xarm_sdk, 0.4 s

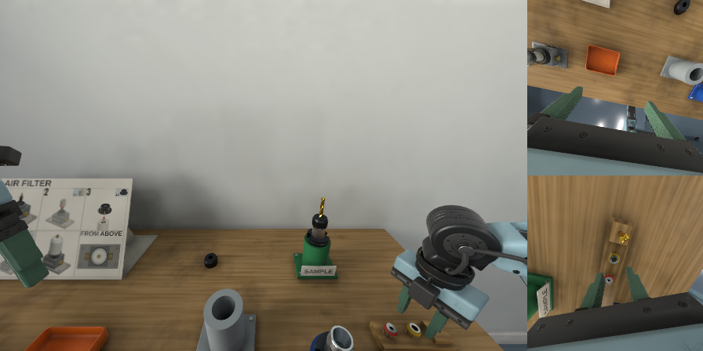R 432 -306 87, -1 0 -100, -89 -45 1, 38. L 371 350 283, -1 -1 -100, 0 -100 1, 110. Head 0 22. Camera 210 0 481, 93 0 -37, 0 -100 0
right.set_servo_cartesian([432.3, -305.7, 86.5, 179.6, 0.2, -63.2])
right.set_gripper_position(292)
left.set_servo_cartesian([370.7, 350.4, 283.4, 179.6, 0.4, 0.1])
left.set_gripper_position(850)
head.move(0.0, 21.5)

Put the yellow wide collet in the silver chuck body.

right.set_servo_cartesian([437.8, -319.0, 76.8, 179.7, 0.0, -63.3])
left.set_servo_cartesian([370.6, 350.7, 283.5, 179.6, 0.4, 0.0])
